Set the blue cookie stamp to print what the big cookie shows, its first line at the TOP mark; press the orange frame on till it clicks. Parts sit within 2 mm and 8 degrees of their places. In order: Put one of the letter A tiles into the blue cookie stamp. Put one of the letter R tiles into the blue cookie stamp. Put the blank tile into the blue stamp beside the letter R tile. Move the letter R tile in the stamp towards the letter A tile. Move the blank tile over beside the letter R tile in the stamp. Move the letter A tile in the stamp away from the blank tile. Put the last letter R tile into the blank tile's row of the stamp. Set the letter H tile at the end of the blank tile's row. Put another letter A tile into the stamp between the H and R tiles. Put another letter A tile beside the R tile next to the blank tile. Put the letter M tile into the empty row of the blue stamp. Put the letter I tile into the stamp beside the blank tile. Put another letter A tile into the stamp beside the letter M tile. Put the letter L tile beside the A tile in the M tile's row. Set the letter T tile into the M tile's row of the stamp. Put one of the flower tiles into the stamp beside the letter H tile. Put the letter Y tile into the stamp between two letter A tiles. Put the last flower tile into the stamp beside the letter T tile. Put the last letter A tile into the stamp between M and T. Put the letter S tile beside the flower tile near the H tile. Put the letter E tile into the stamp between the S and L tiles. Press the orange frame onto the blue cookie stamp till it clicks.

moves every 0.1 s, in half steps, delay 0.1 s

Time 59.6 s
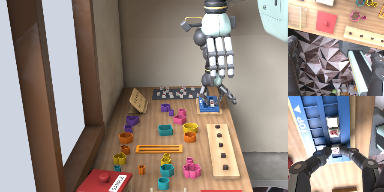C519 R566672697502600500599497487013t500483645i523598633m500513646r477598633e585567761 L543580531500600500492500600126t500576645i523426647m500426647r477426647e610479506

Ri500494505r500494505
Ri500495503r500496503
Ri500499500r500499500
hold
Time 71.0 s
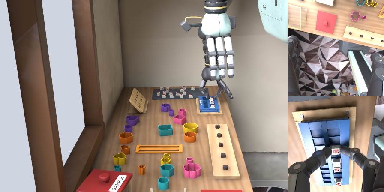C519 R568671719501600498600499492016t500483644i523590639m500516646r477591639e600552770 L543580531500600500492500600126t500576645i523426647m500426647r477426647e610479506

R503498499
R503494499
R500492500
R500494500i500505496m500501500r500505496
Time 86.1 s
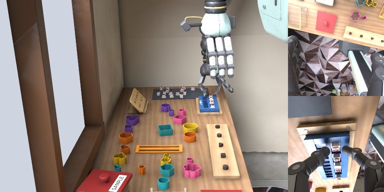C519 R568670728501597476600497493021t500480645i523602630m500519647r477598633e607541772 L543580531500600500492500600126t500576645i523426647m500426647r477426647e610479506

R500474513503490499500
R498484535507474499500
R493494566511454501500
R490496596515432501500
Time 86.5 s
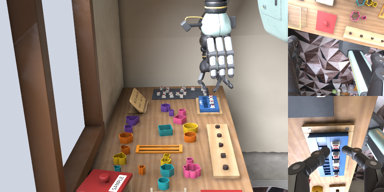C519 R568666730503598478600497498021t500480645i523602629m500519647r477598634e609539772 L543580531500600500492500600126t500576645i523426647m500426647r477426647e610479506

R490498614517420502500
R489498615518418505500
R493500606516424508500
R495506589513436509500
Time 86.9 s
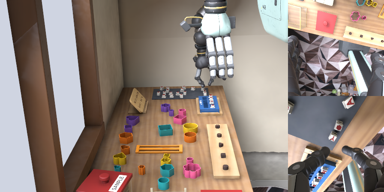C519 R566666755509599495584495554021t500480645i523602629m500519647r477598633e608538772 L543580531500600500492500600126t500576645i523426647m500426647r477426647e610479506

R497516568510450507500
R497524541506468505500
R499522520504484502500
R501510507502494501500
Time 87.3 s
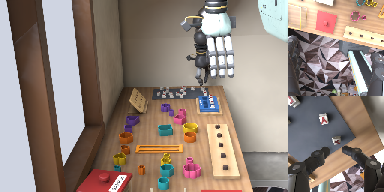C519 R565669770504600504558495581021t500480645i523602629m500519647r477598633e609538772 L543579531500600500492500600126t500576645i523426647m500426647r477426647e610479506

hold
R504498497
hold
R502504496
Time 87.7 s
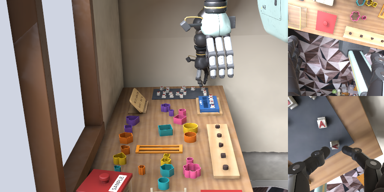C519 R565671771503600505556494583021t500480645i523602629m500519647r477598633e608539772 L543580531500600500492500600126t500576645i523426647m500426647r477426647e610479506

R502518496500504500500
R503524495
R502518496
R503510499t500504500m500496500
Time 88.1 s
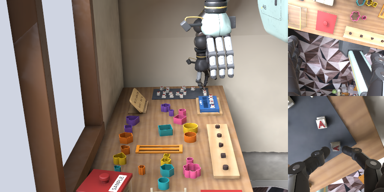C519 R565674771503600505557494582021t500480645i523602629m500519647r477598633e607541772 L543580531500600500492500600126t500576645i523426647m500426647r477426647e610479506

R503504499t500505500m500495500
Rt500505500m500495500
Rt500503499i500499501m500496498r500504496
Rt500505498i500496504m500493497r500501499
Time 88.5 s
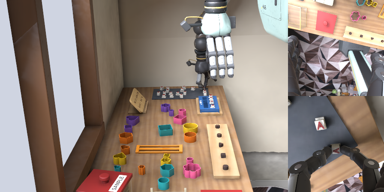C519 R565676771503600505558494582013t500484645i523602629m500515647r477598633e606542772 L543579531500600500492500600126t500576645i523426647m500426647r477426647e610479506

R501498498i500494505r500499501
R501496498i500494505r500498501
R501490498i500494505r500499501
R503482499i500494505r500499501
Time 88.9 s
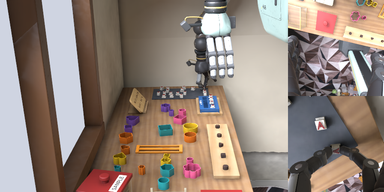C519 R565676771503600505557494582011t500485644i523597634m500513646r477596635e606542772 L543580531500600500492500600126t500576645i523426647m500426647r477426647e610479506

R503470499i500495503r500496503
R502460487500508500500i500499500r500498501
R505450469496520498500
R507456443494534499500m500494499r500499501e519482503
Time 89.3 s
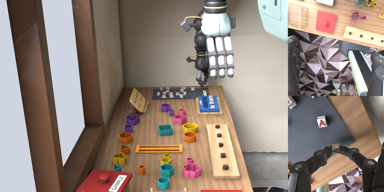C519 R565671771503600505558494581011t500485644i523591639m500513646r477593637e608539772 L543580531500600500492500600126t500576645i523426647m500426647r477426647e610479506

R508472419489550499500r500496502e512496504
R509488406487558498500
R509494402487562500500m500494498r500499501
R512500401488562501500r500498501
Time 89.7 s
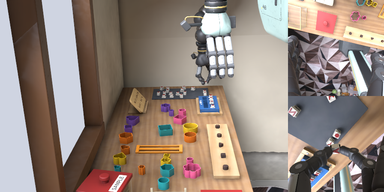C519 R566664754504600496583498556011t500485644i523589640m500513647r477589639e611536773 L543579531500600500492500600126t500576645i523426647m500426647r477426647e610479506

R511500403487562503500
R512500410488556505500r500500499
R509502424491548504500r500499500
R507506443492536503500
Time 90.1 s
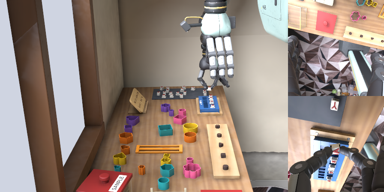C519 R568664733499599487599503514011t500485644i523589640m500513647r477587640e611537773 L543580531500600500492500600126t500576645i523426647m500426647r477426647e610479506

R505510464495524502500
R503508481496512503500
R502504492499504502500
hold
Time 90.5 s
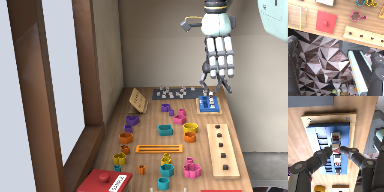C519 R568666724494598483600505494011t500485644i523589640m500513647r477587640e609539772 L543580531500600500492500600126t500576645i523426647m500426647r477426647e610479506

hold
R503510499498500495500
R501520498497500492500
R499518497498498495500
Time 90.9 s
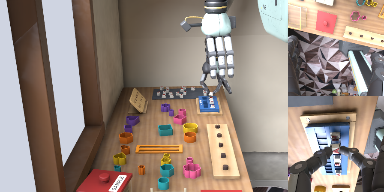C519 R569667724496598483600503493011t500485644i523589640m500513647r477587640e608540772 L543580531500600500492500600126t500576645i523426647m500426647r477426647e610479506

R500512500
hold
R504502500
R505500503
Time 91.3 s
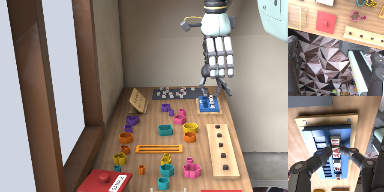C519 R568670723498598482600501494011t500485644i523589640m500513647r477587640e606543772 L543580531500600500492500600126t500576645i523426647m500426647r477426647e610479506

R505500503503500499500
R501502498518502491500
R497506492530502486500t500503499i500504497m500496498
R496504494522502491500t500501500i500501499m500499500
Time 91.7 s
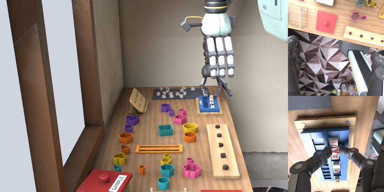C519 R569671724501599487600498494011t500485644i523589640m500513646r477587640e604545772 L543579531500600500492500600126t500576645i523426647m500426647r477426647e610479506

Rt500499500i500501500m500501500
R502500501503500499500
Rt500498500
Rt500498500i500501500m500500499
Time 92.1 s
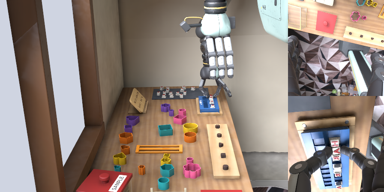C519 R568671723505600497600495492013t500485644i523588641m500515647r477587640e600550770 L543580531500600500492500600126t500576645i523426647m500426647r477426647e610479506

Rt500496501m500503500
Rt500495501m500503500
Rt500495501
Rt500494501
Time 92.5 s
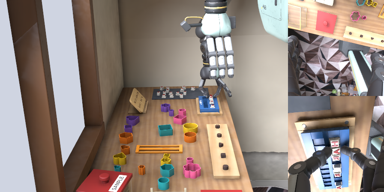C519 R568671723505600497600495493016t500483644i523588641m500517647r477587640e600550770 L543580531500600500492500600126t500576645i523426647m500426647r477426647e610479506

hold
hold
R501498498i500504497r500503498
R503494499t500501500i500509493r500509494
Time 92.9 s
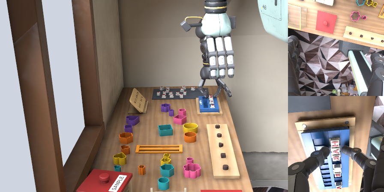C519 R568671723505600497600495492021t500479645i523587641m500518647r477587640e600550770 L543580531500600500492500600126t500576645i523426647m500426647r477426647e610479506

R503490499i500508494r500510493
Ri500513490r500509494
Rr500506496
Rr500505496
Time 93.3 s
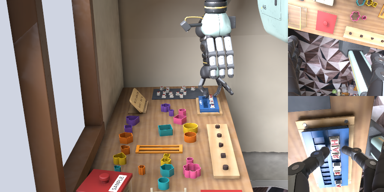C519 R568670723505600497600495493021t500479645i523593637m500518647r477596634e600549770 L543580531500600500492500600126t500576645i523426647m500426647r477426647e610479506

Rr500504497
R500496500i500503498
R502484501
R501472503
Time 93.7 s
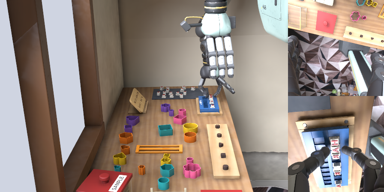C519 R568670723505600497600495493021t500480645i523601631m500518647r477603629e600549770 L543580531500600500492500600126t500576645i523426647m500426647r477426647e610479506

R494478521500506500500
R486490545500512500500
R478496574502520501500
R469498596503524499500
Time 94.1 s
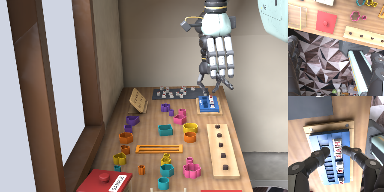C519 R567666728505600497599495488021t500480645i523601630m500518647r477603629e603545771 L543580531500600500492500600126t500576645i523426647m500426647r477426647e610479506

R466498606503526499500
R466498606502526501500
R466498606502528501500
R468498603502526501500
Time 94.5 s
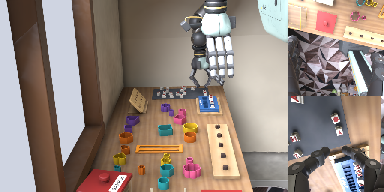C519 R559666751505600498595495469021t500480645i523601630m500518647r477603629e606541772 L543580531500600500492500600126t500576645i523426647m500426647r477426647e610479506

R471504588502522501500
R477510571501518498500
R485520546501512498500
R493526528502508501500
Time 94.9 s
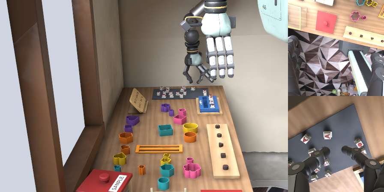C519 R553667770505600497588494453021t500480645i523601630m500518647r477603629e604543772 L543579531500600500492500600126t500576645i523426647m500426647r477426647e610479506

R499516511
hold
R503498499
hold
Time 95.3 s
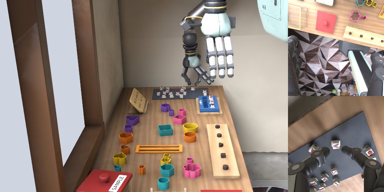C519 R552671774505600497587495450021t500480645i523601630m500518647r477603629e602546771 L543579531500600500492500600126t500576645i523426647m500426647r477426647e610479506

R501500498
R502510496500502500500
R502522496
R502522496
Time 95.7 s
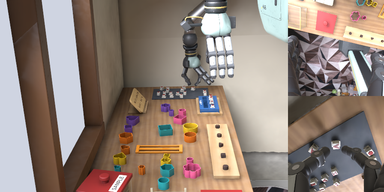C519 R552672774505600497586495450021t500480645i523601630m500518647r477603629e601547771 L543580531500600500492500600126t500576645i523426647m500426647r477426647e610479506

R501514498t500501500m500498500
R503506499t500504500m500495500
R503502499m500495500
Rt500504500
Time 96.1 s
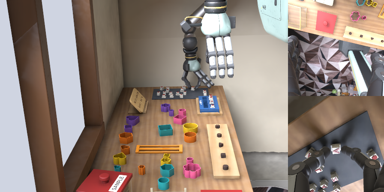C519 R552676774505600497586494450018t500481645i523601630m500516647r477603629e600549770 L543580531500600500492500600126t500576645i523426647m500426647r477426647e610479506

Rt500501500m500498499
Rt500504499i500499501m500493497r500498502
Ri500496503r500495504
R501492498i500495504r500494505
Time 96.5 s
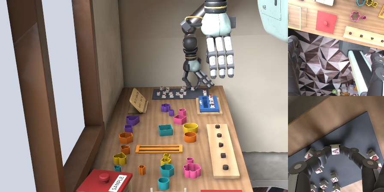C519 R552676774505600497586495450012t500483645i523601631m500513646r477602630e600549770 L543580531500600500492500600126t500576645i523426647m500426647r477426647e610479506

R501486498i500495504r500495504
R503476499i500494505r500494505
R503464495i500494504r500494504
R507454472502496501500i500497502r500496503
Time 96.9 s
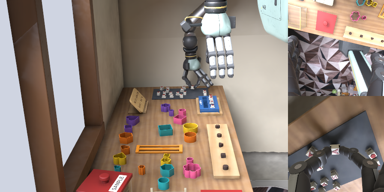C519 R552674774505600498586495450011t500484645i523595635m500512646r477596635e601548771 L543580531500600500492500600126t500576645i523426647m500426647r477426647e610479506

R513450444504490500500
R521462410509484500500i500498501m500495499r500498501
R525480385512480499500
R528492373512480499500i500497502
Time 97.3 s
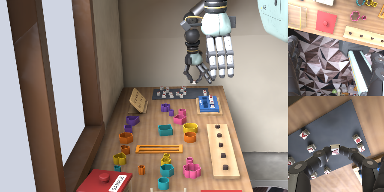C519 R554665763504600501589497455011t500484645i523591638m500512646r477591638e605542772 L543579531500600500492500600126t500576645i523426647m500426647r477426647e610479506

R527498375511480501500t500504499i500497502m500494498r500497501
R527500375511478501500e456542489
R529500376511478501500e438552480
R525498376512478504500e425570467
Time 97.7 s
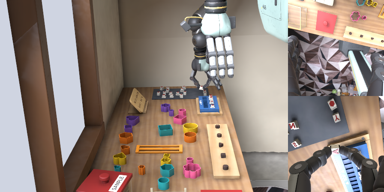C519 R560664735504599511595500470011t500484645i523588640m500512647r477587640e599548770 L543580531500600500492500600126t500576645i523426647m500426647r477426647e610479506

R527500379510478503500e417582451
R524504391508482502500e407576440
R518506415508486502500e406554434
R513508444505490503500e425530444
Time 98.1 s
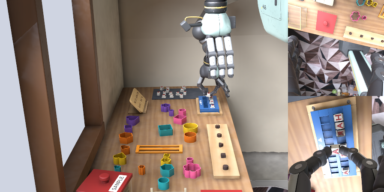C519 R565664710499598519599504486011t500484645i523587641m500512647r477587640e582564761 L543580531500600500492500600126t500576645i523426647m500426647r477426647e610479506

R510510467504494502500e451514464
R507508486e474506480
hold
hold
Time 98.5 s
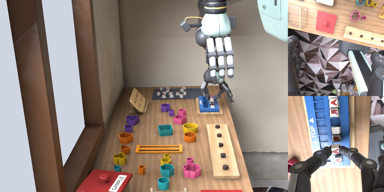C519 R567666701496598522599506491011t500484645i523587641m500512647r477587640e570568752 L543580531500600500492500600126t500576645i523426647m500426647r477426647e610479506

hold
R504502500
R506504501499500502500e498496499
R506510501e496496498
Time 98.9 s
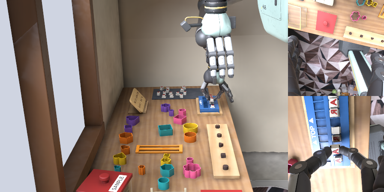C519 R567666701497598522599505491011t500484645i523587641m500512647r477587640e570568752 L543580531500600500492500600126t500576645i523426647m500426647r477426647e610479506

R504516502e495496497
R502516501e492498494
R502510501e492496494
R503506499
